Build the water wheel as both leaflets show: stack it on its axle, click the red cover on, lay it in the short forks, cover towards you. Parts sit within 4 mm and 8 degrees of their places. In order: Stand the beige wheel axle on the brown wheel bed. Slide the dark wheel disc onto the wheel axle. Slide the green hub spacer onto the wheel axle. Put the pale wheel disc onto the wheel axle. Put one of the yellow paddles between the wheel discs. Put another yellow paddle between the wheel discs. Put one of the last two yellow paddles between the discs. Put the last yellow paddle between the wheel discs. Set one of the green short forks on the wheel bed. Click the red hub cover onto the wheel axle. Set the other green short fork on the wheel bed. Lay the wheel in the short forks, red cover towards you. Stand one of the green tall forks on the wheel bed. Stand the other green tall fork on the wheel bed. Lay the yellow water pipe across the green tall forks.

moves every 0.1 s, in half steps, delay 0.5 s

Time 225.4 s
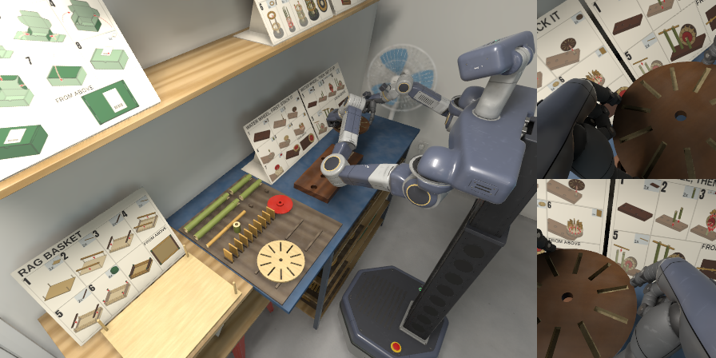C542 R609697572465591476443500582068t516489622i515600625m506544575r490540566l479539559e711682541 L581698552524596517558500418073t510513621i515392623m507457574r490459566l479461559e557676451

Lt509496502
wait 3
R495500489
R494506492502496504500 L506500499503498501500
R494512492501494506500 L508506498504496503500i502498499
R494514492501494506500 L511508499502494504500t507495501e502496504
R495514494 L511508499502494504500t508495501
R496508491500496504500
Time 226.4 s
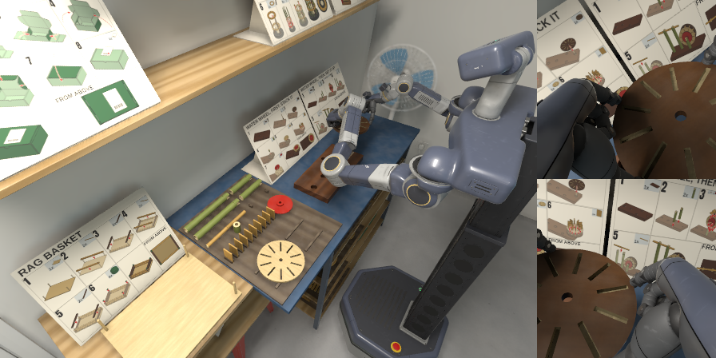C542 R609697572465591476443500582068t515489622i515600625m506544575r490540566l479539559e711682541 L581698552524596517558500418073t511513622i515392623m507457574r490459566l479461559e557676451

R496502491i503492502 Lt506495502
L506496499t508495502
Lt507495502
Lt509496502
Lt508496502
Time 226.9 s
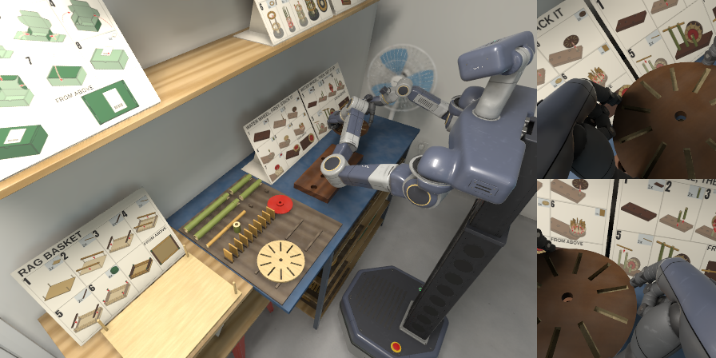C542 R608701572463590475440497580068t515489622i515600625m506544575r490540566l479539559e711686538 L581701552520596518561502420073t511513621i515392623m507457574r490459566l479461559e557676451

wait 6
Lt504495501
Lt508495501
hold
hold
hold
Lt507495502
Lt508496502
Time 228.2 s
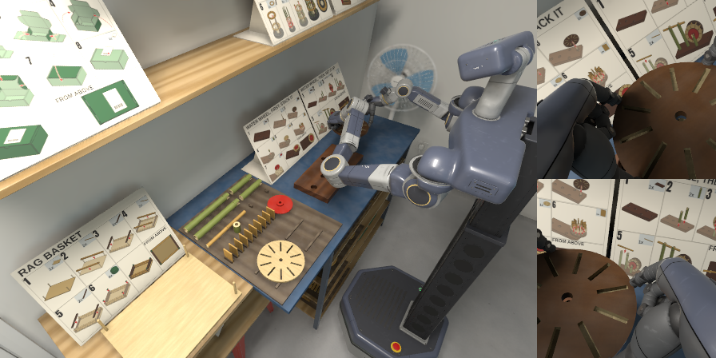C542 R608701573463589475440497580068t515489622i515600625m506544575r490540566l479539559e712686538 L581701552520596518561502421073t510513622i515392623m507457574r490459566l479461559e557677451

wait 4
R495504489500500500500 L505502502
R494512487e499502498 L504510500
R494518487 L506516499502500499500i501498499
R495522489 L506520499
R496534491 L507532501
R496550491 L507546501502500499500
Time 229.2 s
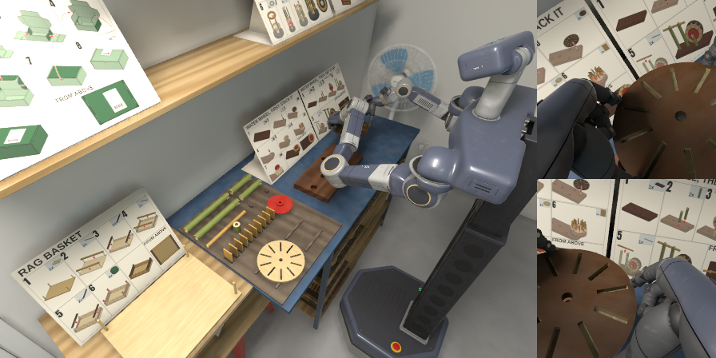C542 R608701573463589475440497580068t515489622i515600625m506544575r490540566l479539559e712686538 L581701552520596519561503420073t511513621i515392623m507457574r490459566l479461559e557677451

R495562489e497532475 L507560501
R495568489e499532474 L506566499
R495564489e497530475 L506562499
R495556489e494526478 L507554501
R496542491 L507540501
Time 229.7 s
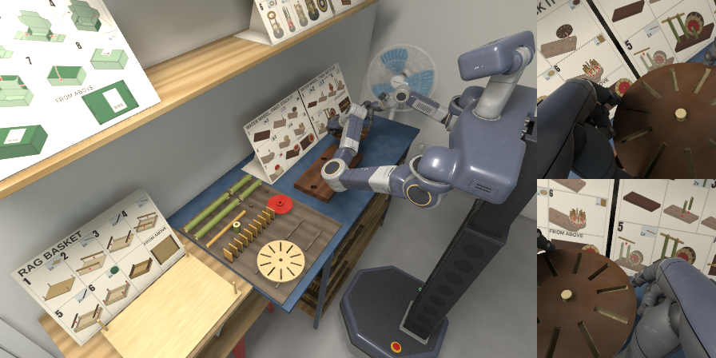C542 R608709572463590475440497580068t515489622i515600625m506544575r490540566l479539559e712689535 L581709552520596519560503420073t511513621i515392623m507457574r490459566l479461559e558680449

R495528489 L507526501
R495518489 L507516501
R496512491 L507510501t507495502
R496506491 L507504501t508495502
hold
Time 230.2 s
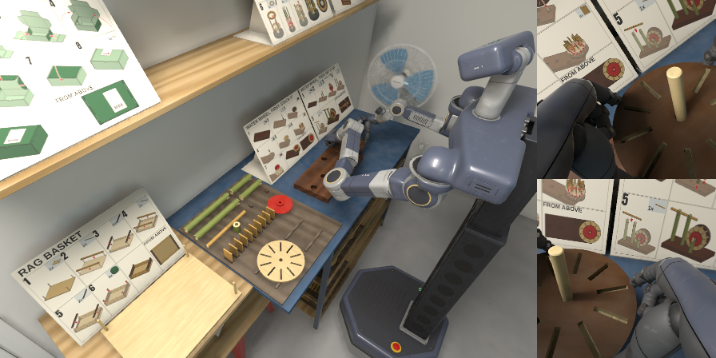C542 R608726572463590475440497580068t515489622i515600625m506544575r490540566l479539559e711697528 L580726551520596519560503420074t511513621i515392623m507457574r490459566l479461559e560688446

R495500489
hold
hold
hold
Lt507495501
Lt503495501
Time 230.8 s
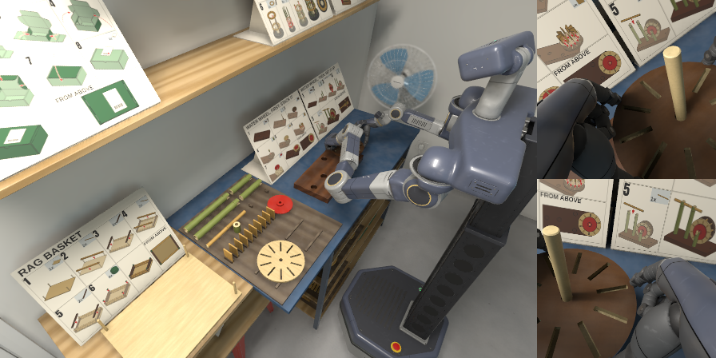C542 R608730572463590476440497580068t515489622i516600625m506544575r490540566l479539559e711699526 L581730551520596519560503420074t511513621i515392623m507457574r490459566l479461559e561690445

Lt508495502i502497499
Ri502492502 Lt507495502
Lt509496502i502498499
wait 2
Li501499499
Lt505495501
Lt507495502i501499499
hold
Lt508495502i501499499
Ri501492501 Lt507495502
Li501499499
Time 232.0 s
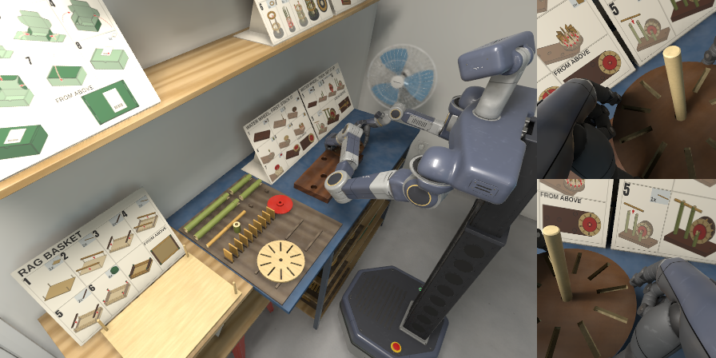C542 R608730572463590476440497580068t516489622i516600625m506544575r490540566l479539559e711699526 L581730552520596519560503420074t511513621i515392623m507457574r490459566l479461559e561690445

Lt508495502
hold
Ri502492502
hold
Lt503494501i501499499
Lt508495501i501499499
hold
Lt509495502
hold
Lt506495502
Lt508495502
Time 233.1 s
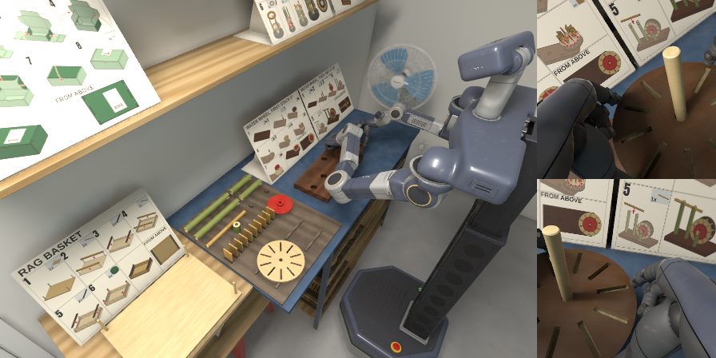C542 R608730572463590475440497580067t516489622i515599625m506544575r490540566l479539559e711699526 L581730552520596519560503420073t510513621i515392623m507457574r490459566l479461559e561690445

Lt506495502i502499499
R498500492 L504496498t508495502i502499499
R506500499i503492502 L494496492i502499499
R516500506 L485498487i501499499
R520498510 L481498483t504496501i500499499e487498486
R518494509t498499501 L482494484t501497501i499499500
R512488506t497497501i499507499 L489486490t499501501
R505476502t497497500i498512497 L496474495t498503501
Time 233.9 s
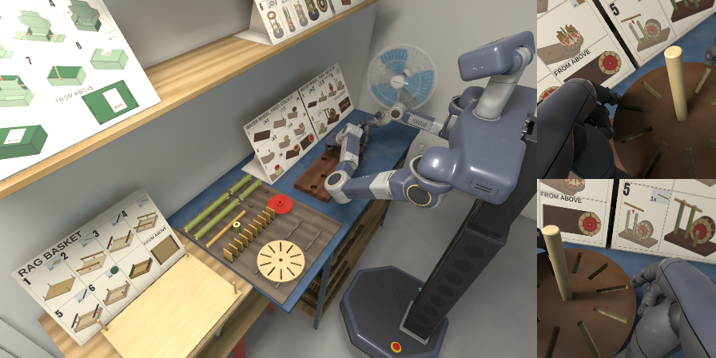C542 R608730572463589475440497580067t516489622i515598625m506544575r490540566l479539559e711699526 L580730551520596519560503420073t512513621i516393623m507457574r490459566l479461559e561690445

R504456500i497512497e506480517 L498456496t499504500i499500500
R504444498e508474523 L497444495
R504440500i499503499e507472523 L497440493t499501500
R504446498e503476521 L497446495
R502462499e502482514 L498462496
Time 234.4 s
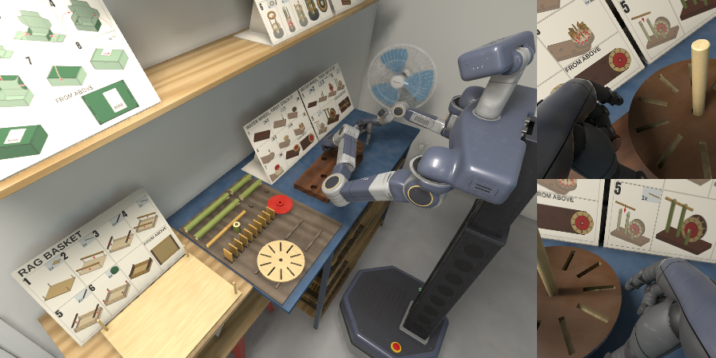C542 R612729575463589475440497580066t516489623i517596627m506544575r490540566l479539559e713698526 L576728548521596519560503420069t517509623i516394624m507457574r490459566l479461559e558690442

R501478497e500490509 L498478496
Re500496504
R501496497
L501498497
hold
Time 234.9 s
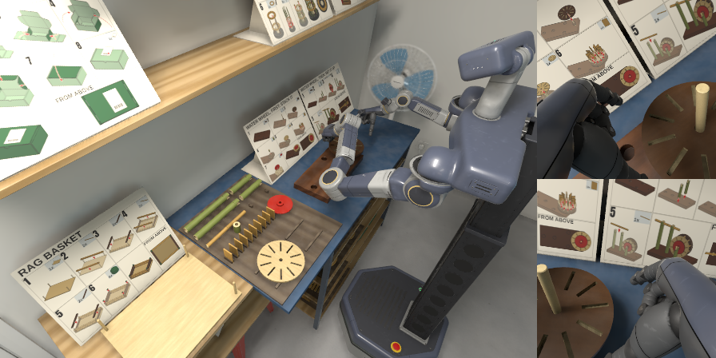C542 R613715576463589475440497580072t516488623i515605624m506544575r490540566l479539559e715692531 L575714548521596519561503420071t515512623i515394624m507457574r490459566l479461559e556685443

hold
hold
R497500495 L497500495
hold
L500498496
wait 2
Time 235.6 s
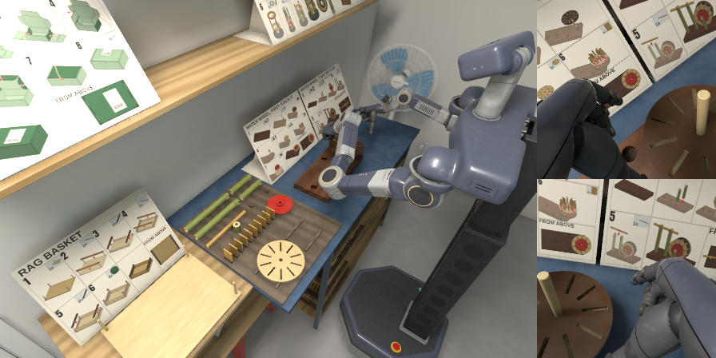C542 R613713576463589475440497580072t516488623i515605624m506544575r490540566l479539559e715690532 L575712548521596519560503420071t515512623i515394624m507457574r490459566l479461559e555684444

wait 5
Li501500500m499500504r500501501
Li503500500m499496520r500504510l500500502
Li505499500m498475542r499495535l501500524
Li505498500m498451545r496458553l497479546
Lm499444528r499439543l493443541
Lm500468508l491440519
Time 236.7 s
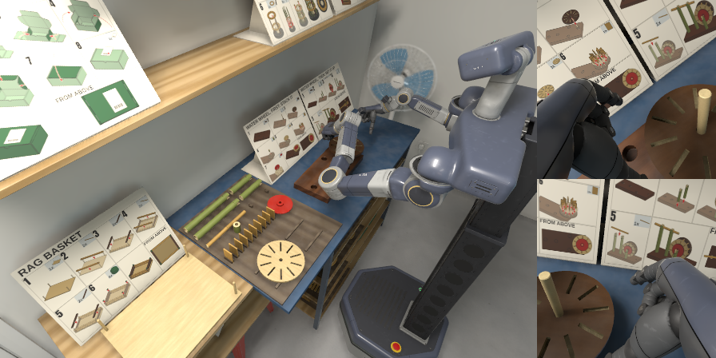C542 R613713576463589475440497580072t515488623i515605624m506544575r490540566l479539559e715691532 L575712547521596519560503420071t515512623i515394624m507457574r490459566l479461559e555684443

Lm500482500r499470501l495458497
Lr499485498l500485494
Ll501493496
hold
Ll500498499
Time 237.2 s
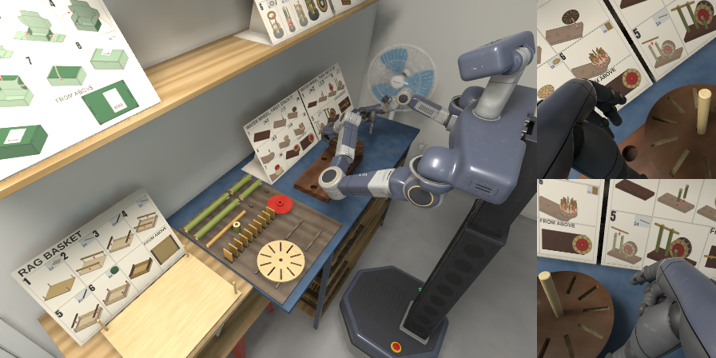C542 R613713576463589475440497580072t515488623i515605624m506544575r490540566l479539559e715691532 L575712547521596519560503420093t515512623i521395624m504412626r489425621l476439606e555684443

hold
hold
hold
hold
hold
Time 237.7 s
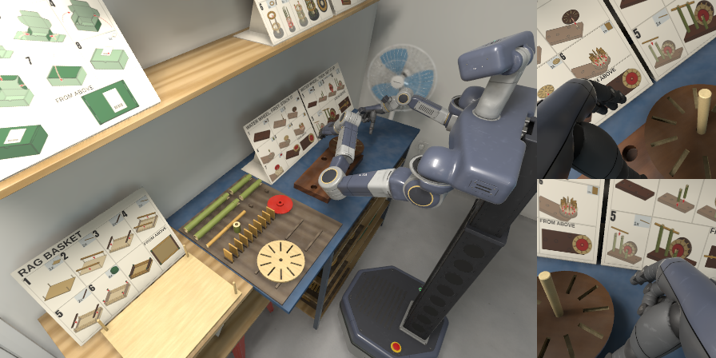C542 R613713576463589475440497580072t515488623i515605624m506544575r490540566l479539559e715691532 L575712547521596519560503420096t515512623i521395624m504394626r487393622l472395602e555684443

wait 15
R500496496503496501500t499513502i500487502 L490496489501502502500t500487501i500508501m500508499r500509500l500506503
R499494494504490500500t499516502i500483502 L480496476499506503500t500484501i500511501m500512499r500512500l500509505
R496488491506482499500t500514501i500485501 L462494458499510503500t500486501i500513501m500512500r500510499
R492484488508474498500t500509500i500490500 L445490444498514505500t500488500i500511500m500513501r500510499l501506503e467504445
R491482486510468498500t500508499i500490499 L435486433498518505500t500487500i500511500m500512501r500511500l501509503e463500436
R491482486512466497500t500510500i500490500 L430486427496520506500t500488500i500510500m500512500r500512500l501510502e467500430
R493482486513466498500t500510500i500488500 L427488426496520506500t500496500i500511500m500511500r500512500l500511501e471500430
R494482487513466498500t500510500i500488500 L428488428497520508500t500498500i500505500m500505500r500505500e476498432
R494482487512466497500t500509500i500487500 L430486427497520508500t500498500i500505500m500504500r500505500l500504500e482498433
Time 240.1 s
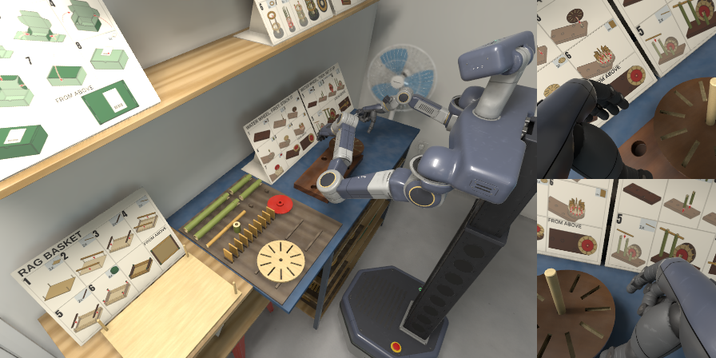C542 R613712575465590475434495575049t515503625i515589626m506544575r490540566l479539559e715690532 L570711543520596518557504418077t515497624i521406626m504405625r487404622l472403606e552685438

R491482486512464497500t500509500i500489500 L429486425496520506500r500503500l500504500e485496436
R490482485510464498500t500510500i500494500 L427488426496520506500t500497499i500504499m500503499r500503500e488494442
R493480486511466499500t500505500 L425488427496520506500t501483497i500510498m500506498e489490445
R493482486513466498500t501513497i502486496m500500498r500500499l500500499 L427486426496520506500t500499500i500499500m500501500
R493482486512466497500t500503500i500499500m500500499r500500501l500500501 L430486427497520508500i500497501m500498501
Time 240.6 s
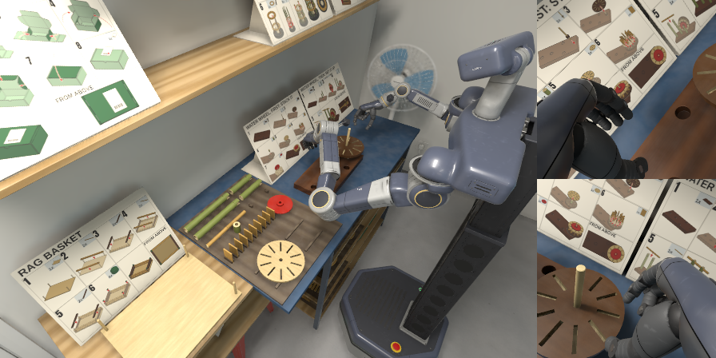C542 R611707572475594475413490549027t515517625i515572626m506544575r490540566l479539559e713685538 L551708523516598512541505409047t515485625i521422626m504423626r487421621l473418609e544685419

R492482484510466498500t501511497i502490497r500500499l500499500 L430488427497520508500m500497501
R493482486511466499500t502524490i504480490m500500497r500500497l500500498 L427488426496520506500
R493482486512466497500t499499501i499505501m500500501r500501500l501500500e475476523 L427486426496520506500e492478469
R492482488512466497500r500500501l500500501e474472524 L428486428497520508500t500501500e492474473
R493482486512464497500m500500502r500500502e473476522 L428488428497520508500e492476479
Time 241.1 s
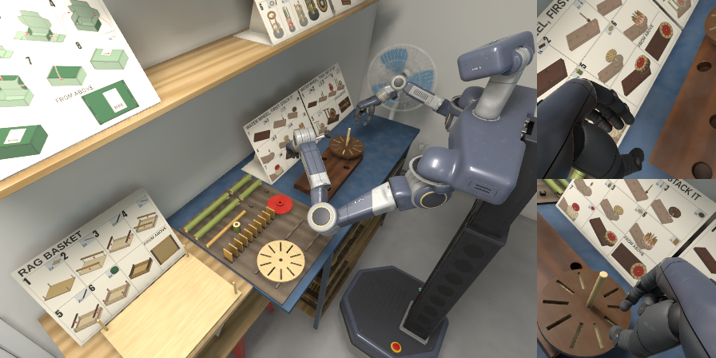C542 R609703569485597479402488516007t515529624i516559625m506544574r490540566l479539559e708681544 L530705503512599507522504403030t516474623i521430625m504428624r487424622l473422609e541684402

R493482486512464497500t500496501e472478520 L430488427497518508500e492474484
R493484486511466499500e471478518 L434488432496518506500e491472491
R495484485511466499500 L442490439498516505500e490474498
R496484486510468498500 L460492457498512505500e493478499
R495484489510472498500 L476494474497508504500
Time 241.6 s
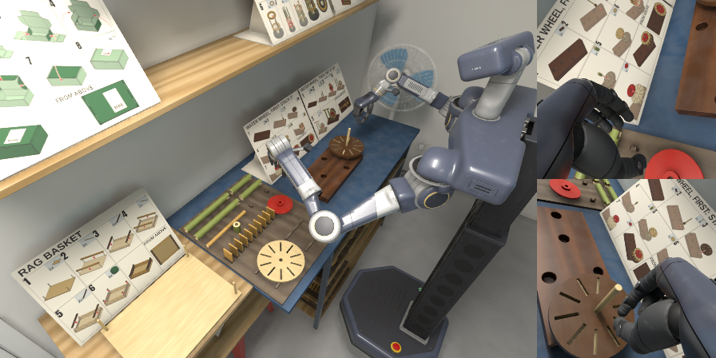C542 R607698566493599487402491481000t515536624i516557624m506544574r490540565l479539559e701675550 L510701482505600503503502400041t515481624i521425626m504425625r487424622l473422609e540679392

R498488492508480498500 L490498487
R499494494504488498500
R500496496502494499500
hold
L504498498
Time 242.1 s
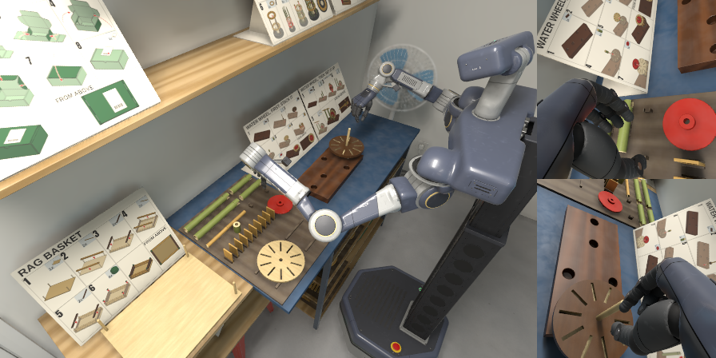C542 R605694562498600496414497449005t515532625i516561625m506544574r490540566l478539560e694669554 L493699465500600500487500401042t515482624i521425626m504425625r487424622l473422609e538673389

R502500499
hold
B499505497
B496513492
B493522487
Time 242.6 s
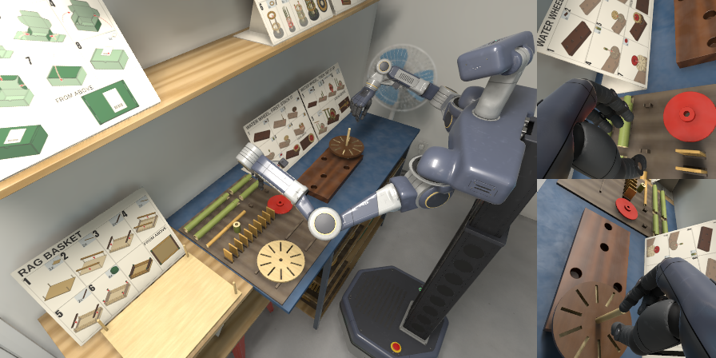C542 R604692561500600500420500440005t515532625i516561625m506544574r490540566l478539560e691667556 L491699464500600499486499401042t515482624i521425626m504425625r487424622l473422609e537672389

B490531482
B488539477
B486546472
B485552468
B484557465
B483560464
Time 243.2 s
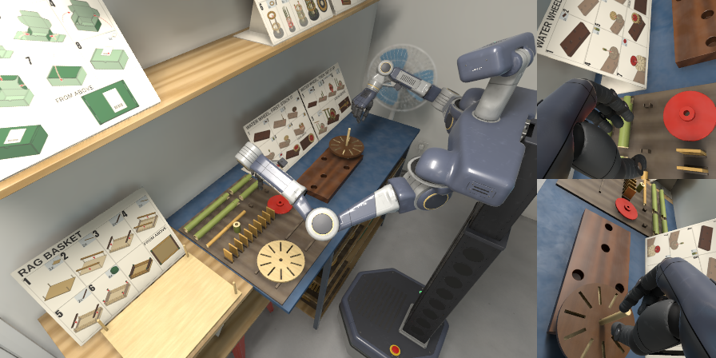C542 R606693559500600500419499442005t515532625i516561625m506544574r490540566l478539560e692667550 L491699463499600499483499401042t515482624i521425626m504425625r487424622l473422609e534672386

B482563462
B482564461
B482564462
B483562463
B483559464
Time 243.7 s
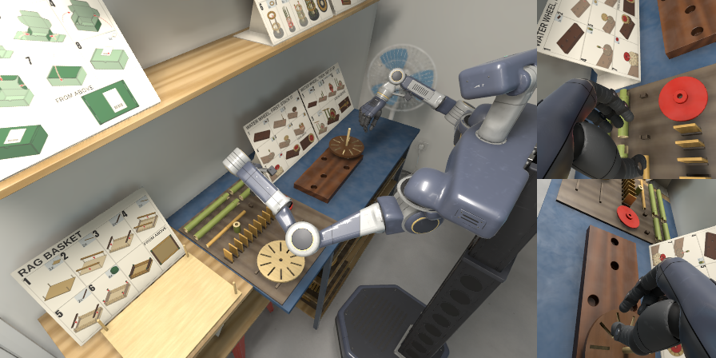C542 R609692537500600500413500452005t515532625i516561625m506544574r490540566l478539560e694667519 L484698455499600499472499404042t515482624i521425626m504425625r487424622l473422609e519672375

B484555466
B486550470
B488543474
B489536479
B491528483
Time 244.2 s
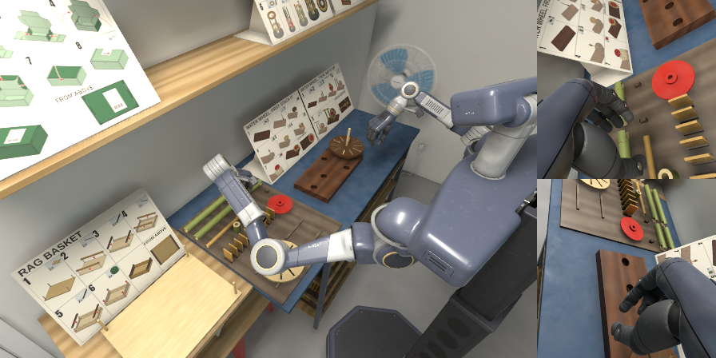C542 R610692509500600500406500465005t515532625i516561625m506544574r490540566l478539560e692667479 L474698447499600500459499409042t515482624i521425626m504425625r487424622l473422609e497672362

B494519488
B497509494
hold
hold
hold
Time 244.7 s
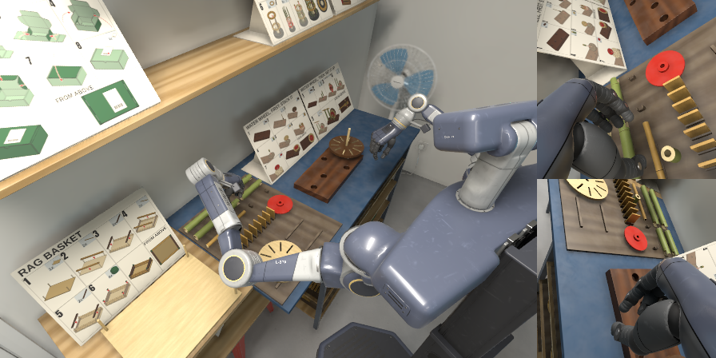C542 R607692488500600500403500476005t515532625i516561625m506544574r490540566l478539560e686667450 L465699442500600500449500414042t515482624i521425626m504425625r487424622l473422609e479672355

hold
hold
hold
hold
hold
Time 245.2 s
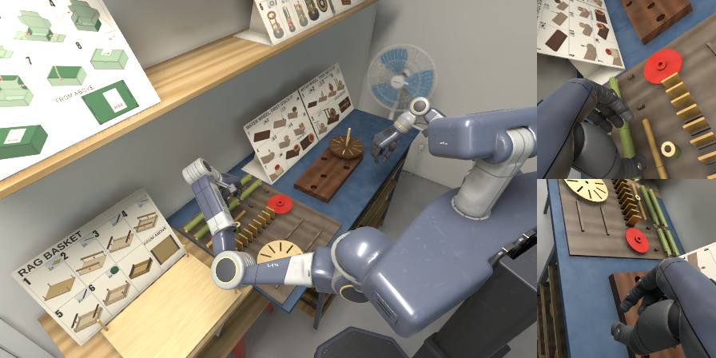C542 R607693485500600500402500478005t515532625i516561625m506544574r490540566l478539560e684667444 L464699441499600499447499415042t515482624i521425626m504425625r487424622l473422609e476672354

L502508499
L502520499
L502536499
L501554502
L502568504
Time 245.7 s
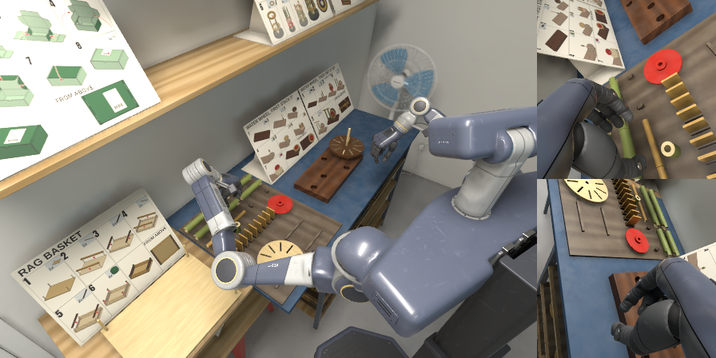C542 R607692484500600500403500478005t515532625i516561625m506544574r490540566l478539560e684667444 L464699441499600500447499415042t515482624i521425626m504425625r487424622l473422609e476672354

L504578505500502500500
L504572503e512526503
L501560502e510518502
L500540500
L502524499
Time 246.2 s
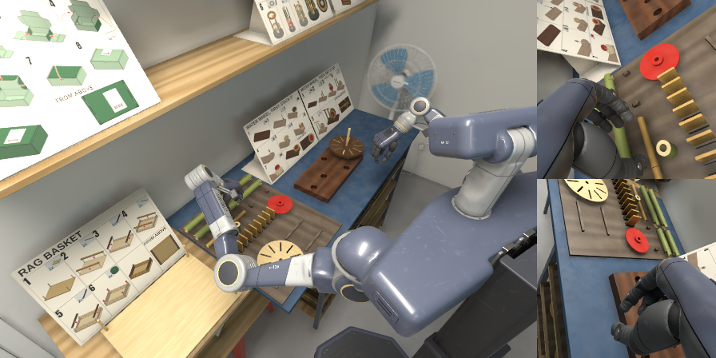C542 R607692485500600500403500478005t515532625i516561625m506544574r490540566l478539560e684667444 L464707442499600500447499415042t515482624i521425626m504425625r487424622l473422609e477676354

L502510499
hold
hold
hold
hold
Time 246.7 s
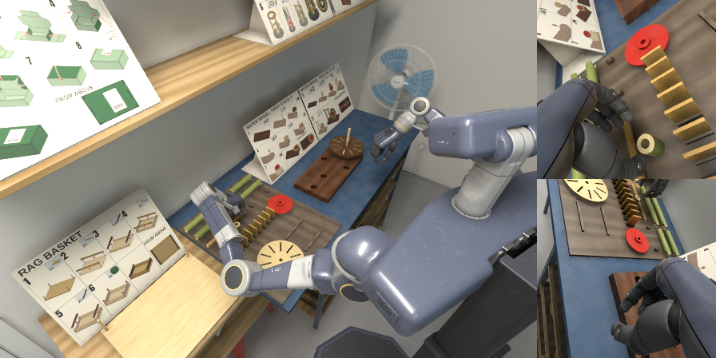C542 R607692485500600500403500478005t515532625i516561625m506544574r490540566l478539560e684667444 L465725443500600499446499416042t515482624i521425626m504425625r487424622l473422609e481683354

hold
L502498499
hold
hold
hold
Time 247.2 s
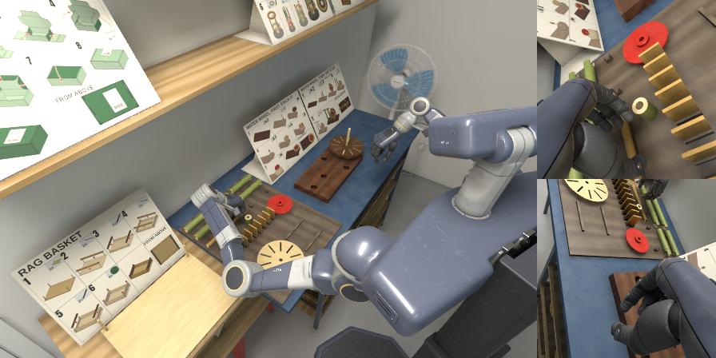C542 R607692485500600500403500478005t515532625i516561625m506544574r490540566l478539560e684667444 L465726443499600499446499416042t515482624i521425626m504425625r487424622l473422609e481684354

L512498506
L525498515
L540500528
L549500534502502499500
L542500529
L526500518
L513498509
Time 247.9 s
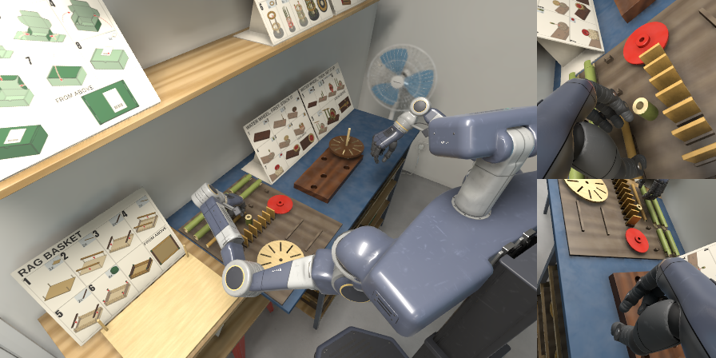C542 R607692485500600500403500478005t515532625i516561625m506544574r490540566l478539560e684667444 L466726444500600499446499416042t515482624i521425626m504425625r487424622l473422609e481684355

L504498500
hold
hold
L501510497
L501524497
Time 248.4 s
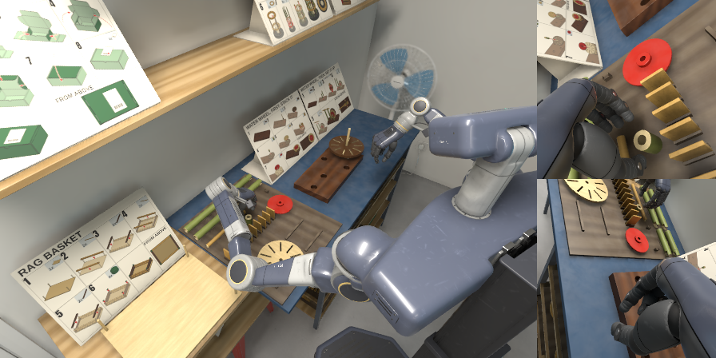C542 R607692485500600500403500478005t515532625i516561625m506544574r490540566l478539560e684667444 L476726452500600500445500416042t515482624i521425626m504425625r487424622l473422609e483685360

L501532497e504506500
L499534498
L499530498
L501524497
L501512497
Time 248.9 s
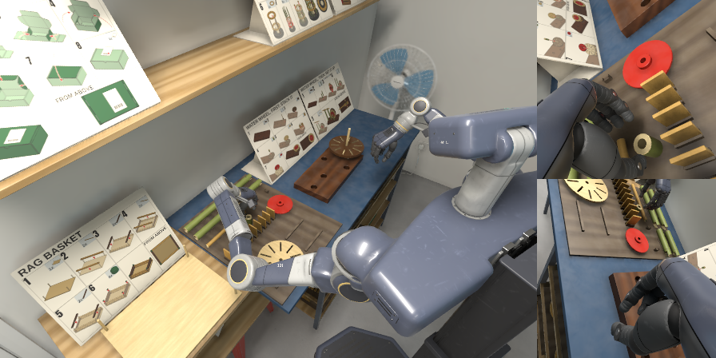C542 R607692485500600500403500478005t515532625i516561625m506544574r490540566l478539560e684667444 L476727452500600500445500416042t515482624i521425626m504425625r487424622l473422609e484686360

hold
hold
Lt500495500i500506500m500505500r500505500l500505500
hold
Lt500495500i500506500m500505500r500505500l500505500
